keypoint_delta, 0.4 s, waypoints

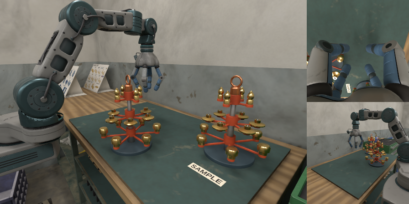R -30 140 778, -1 100 0, 99 1 -16, 60, tips 0 -40 157, 39 0 157, 0 39 157, -39 0 158. Base. Camera 339, 0 26 96, 100 1 0

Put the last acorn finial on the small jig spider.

R499500500501500498501499499i500500500m500500500r500500500 B500500500
